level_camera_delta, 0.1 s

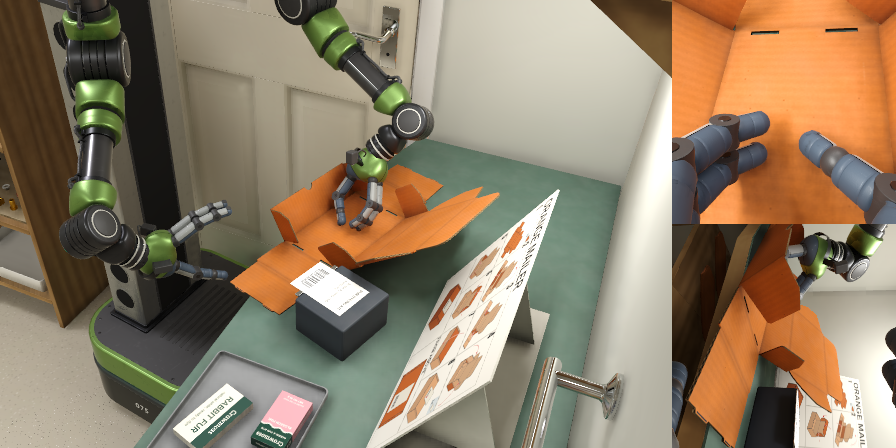R -193 832 980, 89 12 44, 8 -99 10, 126, tips 0 -75 146, 12 74 147, -12 74 147. L 48 885 1122, -30 70 -64, -77 21 60, 20, tips 0 19 145, 12 -18 146, -12 -18 146. Base. Camera 908, 1 62 78, 100 -2 0

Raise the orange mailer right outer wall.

R497506497500500501500t500500500i500500500m500500500 L498508500500500499509t500509503i500500500m500500500 B500500500
